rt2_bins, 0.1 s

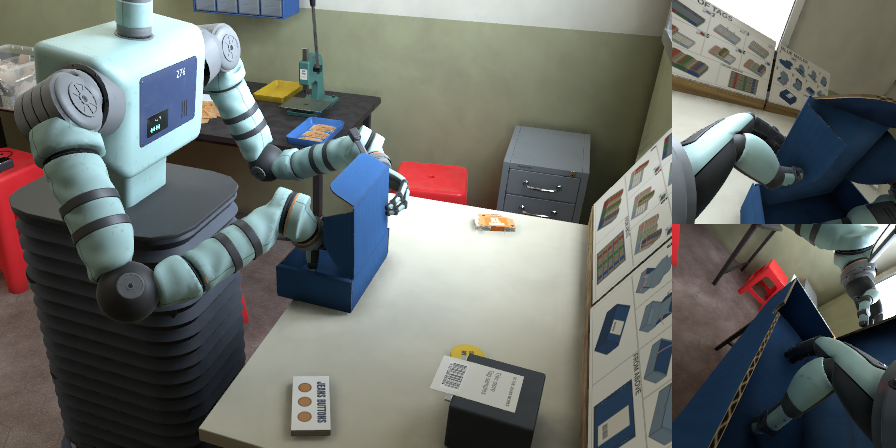R 437 -21 792, 16 -2 -99, 23 97 2, 81, tips 13 -11 102, 18 90 104, 3 91 105. L 509 88 905, 0 -94 -34, -100 1 0, 19, tips 12 -17 104, 17 -49 106, 3 -49 106. Base. Camera 802 -1000 1462, -30 83 -47, 94 35 2

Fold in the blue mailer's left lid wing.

0 128 128 135 128 128 128 2 128 129 128 128 128 128 128 128 128 126 143 129 133 125 126 133 128 133 128 128 120 128 128 122 128 128 128 128
